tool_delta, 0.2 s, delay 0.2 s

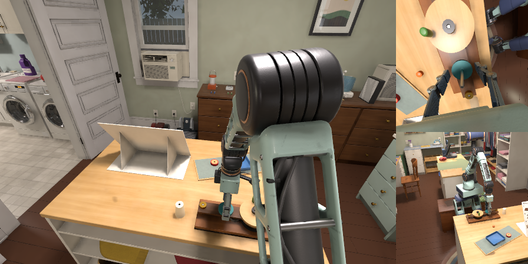R 107 602 449, 0 100 -1, -16 -1 -99, 74. Base. Camera 684, 0 52 85, 100 0 0

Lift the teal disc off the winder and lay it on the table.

R500500500500500500470
